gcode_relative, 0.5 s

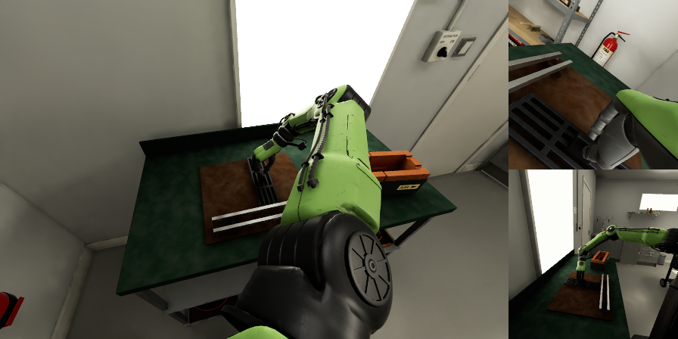R 340 -576 60, 7 9 -99, 65 75 11, 6, tips 16 37 124, 19 59 126, 3 57 125, -12 52 122. Base. Head -60 45. Camera 92 -74 630, 35 -62 -71, -87 -49 0

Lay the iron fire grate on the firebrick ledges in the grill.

G91 G1 X1.4 Y-0.8 Z58.1 A0.7 B0.0 C0.4 S0.0
